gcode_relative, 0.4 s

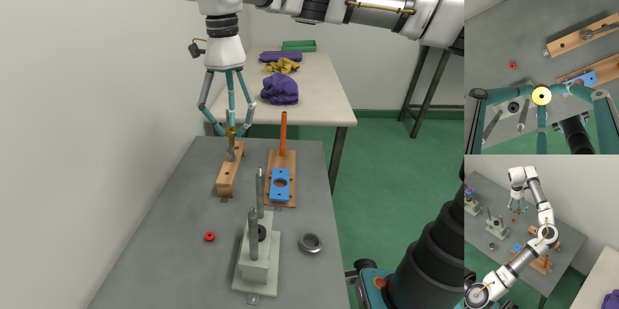R 591 -10 283, 0 0 -100, -83 -56 0, 28, tips 0 -20 199, 18 10 199, -18 10 199. Base. Camera 489 481 560, 17 -80 -57, -98 -16 -7

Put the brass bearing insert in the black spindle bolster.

G91 G1 X-39.1 Y82.1 Z18.5 A-0.1 B0.5 C-15.7 S13.8
